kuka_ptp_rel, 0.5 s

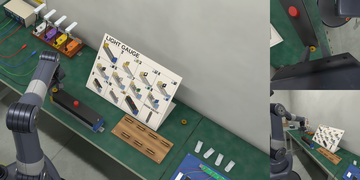R joints -50 13 85 0 82 122, 308 293 107, 0 1 -100, -95 -31 -1, 38. Torso joints 309. Base. Camera -32 -671 1536, 38 45 -81, 84 -54 9

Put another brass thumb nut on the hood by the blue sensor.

PTP_REL {A1 8.81, A2 -0.69, A3 -4.42, A4 -4.75, A5 5.90, A6 -23.72}
